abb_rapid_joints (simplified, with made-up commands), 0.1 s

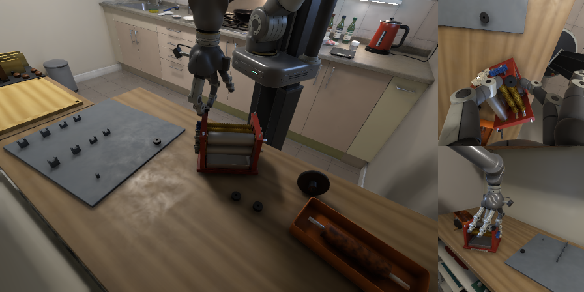R joints -89 40 -78 121 28 69 116, 452 194 162, 0 0 -100, -86 -51 0, 35, tips 0 -30 175, 30 122 159, 0 28 178, -30 125 157. Torso joints 791. Base. Camera 745 682 480, -45 -62 -65, -84 54 7
MoveAbsJ [-88.7,40.0,-77.7,121.3,28.0,69.2,116.1], v10, fine, tool0;
g_MoveTo 34.7;
Set_thumb [0.0,-29.9,175.5];
Set_index [30.3,122.0,159.4];
Set_middle [0.0,28.1,177.9];
Set_ring [-30.3,124.9,156.7];
Set_torso [791.2];
Set_base [0.0,0.0,0.0];

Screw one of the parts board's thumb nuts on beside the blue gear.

MoveAbsJ [-87.0,35.1,-73.9,121.3,23.9,65.2,102.7], v200, fine, tool0;
g_MoveTo 35.1;
Set_thumb [0.0,-30.6,175.4];
Set_index [30.3,124.9,156.6];
Set_middle [0.0,28.3,177.8];
Set_ring [-30.3,124.7,156.8];
